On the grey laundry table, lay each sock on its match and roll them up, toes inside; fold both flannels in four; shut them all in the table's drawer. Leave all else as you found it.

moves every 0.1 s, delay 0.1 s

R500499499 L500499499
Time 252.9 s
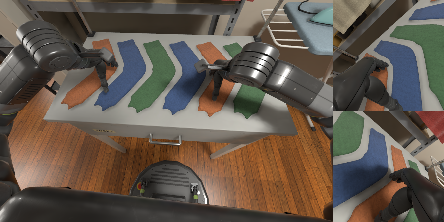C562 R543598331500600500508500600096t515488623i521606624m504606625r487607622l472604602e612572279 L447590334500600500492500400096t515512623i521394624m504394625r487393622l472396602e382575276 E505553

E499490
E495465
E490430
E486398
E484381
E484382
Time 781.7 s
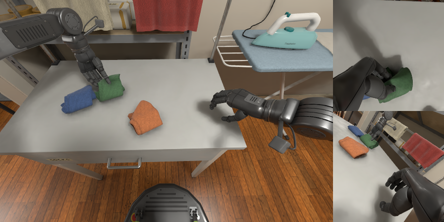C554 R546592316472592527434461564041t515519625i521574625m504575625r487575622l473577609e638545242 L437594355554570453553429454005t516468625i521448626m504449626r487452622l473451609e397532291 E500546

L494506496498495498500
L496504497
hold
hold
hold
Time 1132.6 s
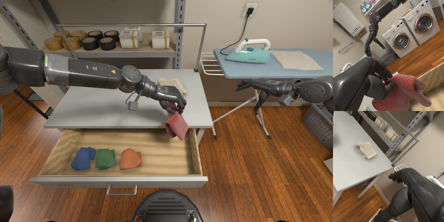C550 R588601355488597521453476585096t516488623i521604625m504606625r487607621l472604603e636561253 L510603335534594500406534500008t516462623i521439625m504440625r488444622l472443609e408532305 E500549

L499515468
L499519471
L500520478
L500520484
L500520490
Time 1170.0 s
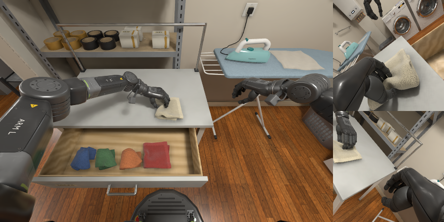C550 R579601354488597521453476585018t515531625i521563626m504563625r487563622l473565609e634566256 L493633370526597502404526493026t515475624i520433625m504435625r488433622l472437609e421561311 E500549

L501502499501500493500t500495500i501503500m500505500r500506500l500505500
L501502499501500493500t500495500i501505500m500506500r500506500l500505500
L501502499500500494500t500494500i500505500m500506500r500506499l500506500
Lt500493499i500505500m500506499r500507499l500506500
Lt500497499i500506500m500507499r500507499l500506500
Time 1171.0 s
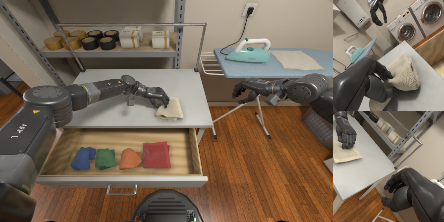C550 R579601354488597521453476585018t515531625i521563626m504563625r487563622l473565609e634566256 L495633370536593502407536494016t516474625i521443627m504442625r487445623l473451609e419566310 E500549

Lt501479494i499511495m500506498r501504498l500498500
Lt501478493i499513495m500506497
Lm500506498
Lt500481494
L497500498
L497495498r500502499l500501500
L497490499t500480494m501506498
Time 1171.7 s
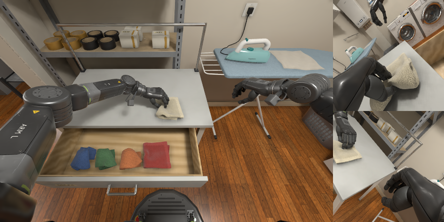C550 R579601354488597521453476585018t515531625i521563626m504563625r487563622l473565609e634566256 L495633370536593502407537494010t516470624i521444626m504444625r488446622l473449609e419566310 E500549

L497486499
L498482499i500512496l500501500
L499480499500500499500
L500479499t500480494i499513496
L500477498500501498500m500506498l500501500
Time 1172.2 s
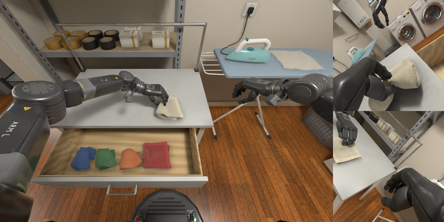C550 R579600354488597521453476585018t515531625i521563626m504563625r487563622l473565609e634566256 L494627370536593502407536494009t517469625i522445626m505445626r487447621l473450610e417562310 E500549

L500476497501501497500
L501476496500501497500t500479493i499513495m500507497
L502475495500501497500t500478493
L503476494500501497500
L505476493i499513495
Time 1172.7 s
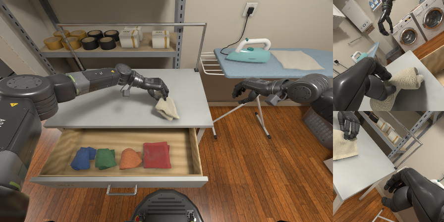C550 R579601354488597521453476585018t515531625i521563626m504563625r487563622l473565609e634566256 L495616369540592502408540495009t517470625i521446626m504446626r487447621l472451610e413557309 E500549

L508477492
L512477490
L515478487500501500500
L517481484
L518485483
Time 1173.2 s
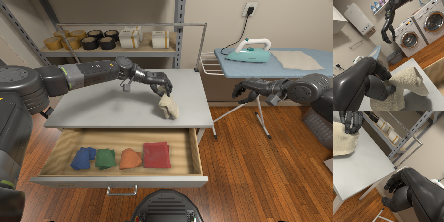C550 R579601354488597521453476585018t515531625i521563626m504563625r487563622l473565609e634566256 L500605365541591502409541496009t517469625i521446626m504446626r487447621l472451610e411550309 E500549

L517490481500501499500
L515493479
L513496476500502499500
L511497473
L511498470
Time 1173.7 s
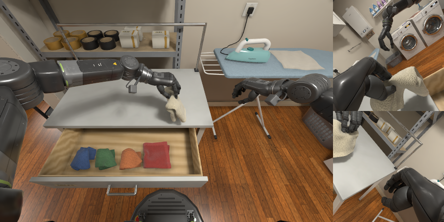C550 R579601354488597521453476585018t515531625i521563626m504563625r487563622l473565609e634566256 L508601356542591501409542497009t517469625i521446626m504446626r487447621l472451610e411546308 E500549

L510497469500501500500
L510497469
L509498468500501500500
L508499468500501500500
L508499468
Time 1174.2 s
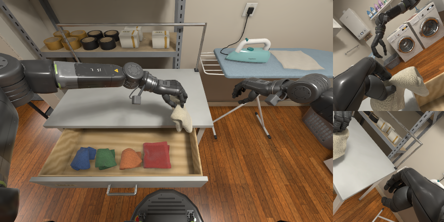C550 R579601354488597521453476585018t515531625i521563626m504563625r487563622l473565609e634566256 L514600342542591500409542499008t517469625i521446626m504446626r487447621l472451610e408542307 E500549

L507501468
L507504468
L506508468
L506511468
L505513473
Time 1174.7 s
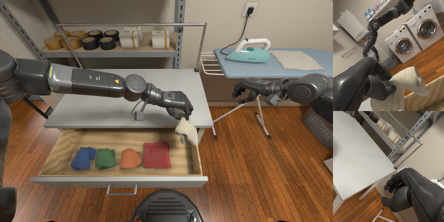C550 R579601354488597521453476585018t515531625i521563626m504563625r487563622l473565609e634566256 L518602327542591500409542499008t517469625i521446626m504446626r487447621l472451609e408539306 E500549

L505515480
L504516487
L503518492
L502521495
L502524497
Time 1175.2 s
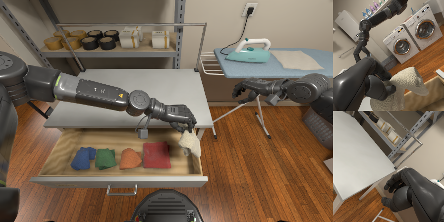C550 R579601354488597521453476585018t515531625i521563626m504563625r487563622l473565609e634566256 L521610318542591500409542499008t517469625i521446626m504446626r487447621l472451610e410542308 E500549

L502525498
L502525498
L502525498
L502523498
L503521498
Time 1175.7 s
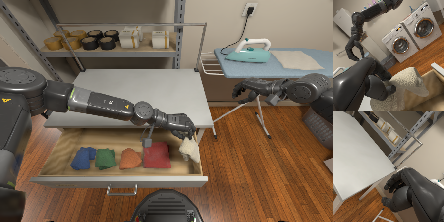C550 R579601354488597521453476585018t515531625i521563626m504563625r487563622l473565609e634566256 L522622317542591500409542499008t517469625i521446626m504446626r487447621l472451609e412553309 E500549

L504518499
L505516499
L506514499
L507513499
L507512499
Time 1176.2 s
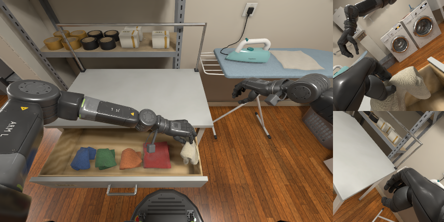C550 R579601354488597521453476585018t515531625i521563626m504563625r487563622l473565609e634566256 L525631317542591500409542500008t517469625i521446626m504446626r487447621l472451609e414562309 E500549

L506509499
hold
L500500499
hold
hold
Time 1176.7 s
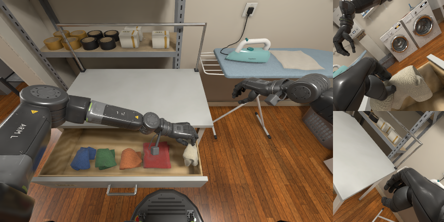C550 R579601354488597521453476585018t515531625i521563626m504563625r487563622l473565609e634566256 L527635317542591500409542499008t517469625i521446626m504446626r487447621l472451609e417565309 E500549

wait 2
L499503499
L499507499
L499510499500500499500
L499510500500500498500
L499511500
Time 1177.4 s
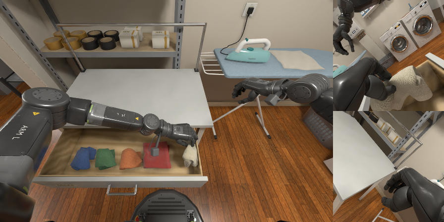C550 R579601354488597521453476585018t515531625i521563626m504563625r487563622l473565609e634566256 L527638317542591500409542499008t517469625i521446626m504446626r487447621l472451609e417568309 E500549

L499512499500500498500
L499512499500500497500
L497513499500500497500
L493513500500500497500
L490514500501500496500i499514495
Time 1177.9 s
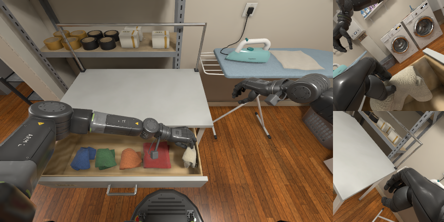C550 R578601354488597521453476585018t515531625i521563626m504563625r487563622l473565609e634566256 L527644317546589500411546499008t517469625i521446627m504446626r487447621l472451609e415577305 E500549

L488514500
L486513500500500497500
L486510500
L484510500m500507497
L484509500
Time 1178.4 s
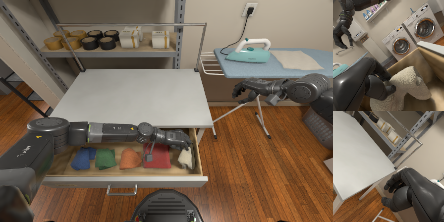C550 R579600354488597521453476585018t515531625i521563626m504563625r487563622l473565609e634566256 L522650317550587500413550499008t517469625i520445627m504446626r487447621l472451610e410587298 E500549

L483509500500500501500
L483510500t500478493e491506490
L483510500
L484510500500500501500
L485510500
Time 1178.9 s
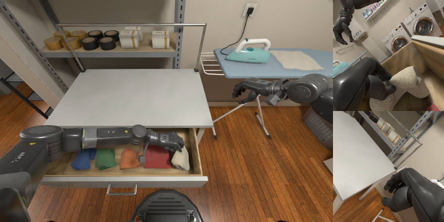C550 R579601354488597521453476585018t515531625i521563626m504563625r487563622l473565609e634566256 L514656317549587500413549500008t517469625i520445627m503446626r487448621l472451609e406591293 E500549

L486510501500500502500m501507497
L486511500500500503500
L488511500500500503500
L488512500500500503500
L489512500500500503500
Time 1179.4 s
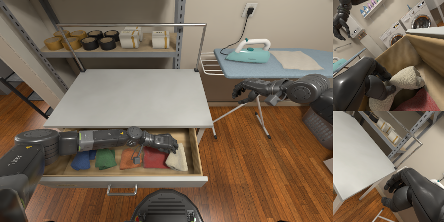C550 R579601354488597521453476585018t515531625i521563626m504563625r487563622l473565609e634566256 L508661318546589500411546500008t517469625i520446627m504446626r487448621l472451609e404591291 E500549

L490511500500500503500
L491511500500500504500i500514495
L492510500501500505500
L493510500501500505500
L494509500500500505500
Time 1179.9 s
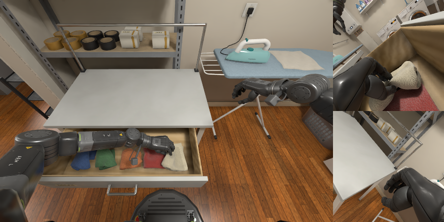C550 R579601354488597521453476585018t515531625i521563626m504563625r487563622l473565609e634566256 L503667318540592500408540500008t517470625i522447627m504447626r487448621l472451609e404591291 E500549

L495508500500500505500
L496507500500500504500t500476492
L497505499500500503500
L498502500
hold
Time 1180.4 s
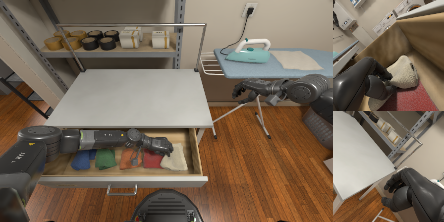C550 R579601354488597521453476585018t515531625i521563626m504563625r487563622l473565609e634566256 L501671318534594500406534499008t518470625i522447626m504447626r487448621l472451609e405590293 E500549

hold
hold
L501500499
L504501499
L507501499
L509501500
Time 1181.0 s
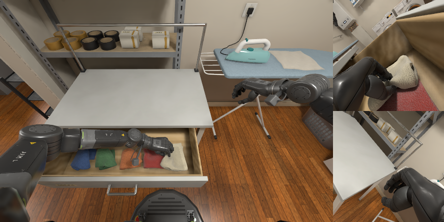C550 R579601354488597521453476585018t515531625i521563626m504563625r487563622l473565609e634567257 L502671318533594500406533500008t518470625i522447626m504447626r487448621l472451609e406589294 E500549

L510501499
L510501499
L509500499
L507499500
L504499500
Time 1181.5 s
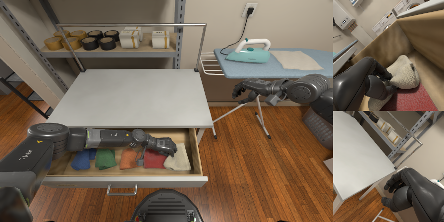C550 R579601354488597521453476585018t515531625i521563626m504563625r487563622l473565609e634566256 L507672318533594500406533500008t518470625i522447626m504447626r487448621l472451610e409590296 E500549

hold
hold
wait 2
L499498499
hold
L499498500
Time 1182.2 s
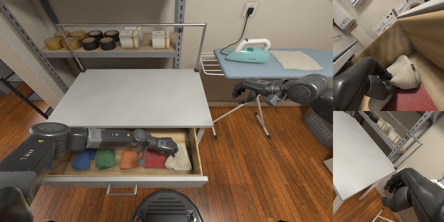C550 R579601354488597521453476585018t515531625i521563626m504563625r487563622l473565609e634566256 L507671318533594500406533500008t518470625i522447626m504447626r487448621l472451610e410590296 E500549

hold
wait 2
L499499499500500502500t499477492
L497499499500500504500t499485495i498504498m500499499r500494501l498494501
L495499499500500505500t498501498i499488500m500486500r500488501l498481501
L494500499500500504500t498512499i499480500m500481500r500478501l500474500
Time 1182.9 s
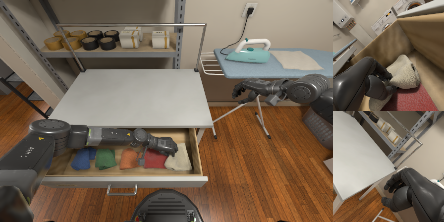C550 R579601354488597521453476585018t515531625i521563626m504563625r487563622l473565609e634566256 L507671318530595500405530499010t517470625i522445627m504445626r487444622l471447610e411588298 E500549

L495500499500500504500t498515499i499479498m500485499r500483500
L495500499500500504500t499513500i499485498m500487499r500488499
L496499499500500504500t500505500i500494499m500493500l501494499
L496499500500500504500r500497500
L496499500500500504500
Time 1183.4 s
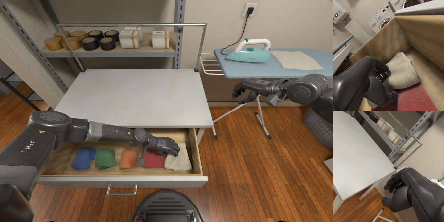C550 R579601354488597521453476585018t515531625i521563626m504563625r487563622l473565609e634566256 L504672318524597499403524499046t515484624i521422625m504423625r487423621l472422610e412582301 E500549

L496499500501500504500
L497499499501500504500
L497499499500500504500
L497498500500500504500
L497498499500501504500
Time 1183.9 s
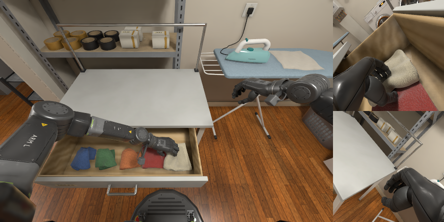C550 R579601354488597521453476585018t515531625i521563626m504563625r487563622l473565609e634566256 L503672318517599500401517499046t515483624i521422625m504422625r487422622l472420609e415577305 E500549

L498498499500500504500
L498498499500500504500
L499493499500500503500
L498488500
L498484500
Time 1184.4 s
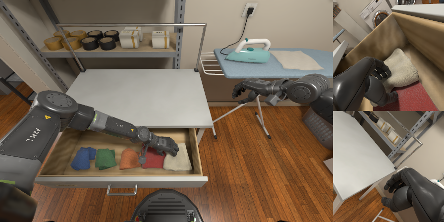C550 R579601354488597521453476585018t515531625i521563626m504563625r487563622l473565609e634567256 L502670318511599500401511500046t515484624i521422625m504422625r487422622l472420609e419570309 E500549

L498482499
L498480499500500499500
L497479498500500498500
L497477498500500497500
L497475498500500497500
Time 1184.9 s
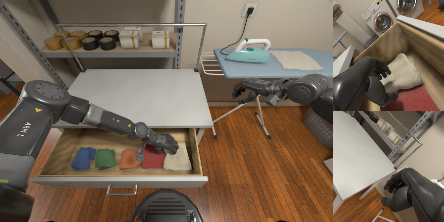C550 R579601354488597521453476585018t515531625i521563626m504563625r487563622l473565609e634567256 L501661317513599500401513500046t515484624i521422625m504422625r487422622l472420609e417563310 E500549

L496474497500500497500
L495473497500500497500
L495473496500497498500
L495474496500495498500
L494475495500493499500
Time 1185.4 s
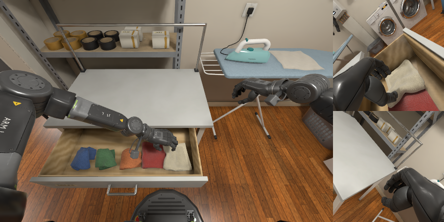C550 R579601354488597521453476585018t515531625i521563626m504563625r487563622l473565609e634567256 L500649316517599501401517497046t515484624i521422625m504422625r487422622l472420609e411554309 E500549

L493475495500493499500
L492475495500493499500
L492476495500493499500
L492477495500494499500
L492478494500494499500
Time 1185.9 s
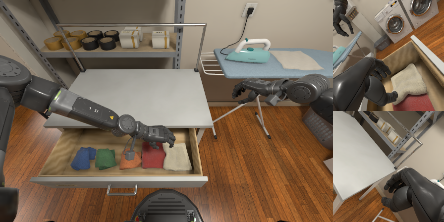C550 R579601354488597521453476585018t515531625i521563626m504563625r487563622l473565609e634566256 L497637314518598503403519486046t515484624i521422625m504422625r487422622l472420609e408543307 E500549

L492480494500495499500
L492482495500495499500e496480494
L493484496500496499500e496483494
Re501496500 L494487496500496499500
L496492497
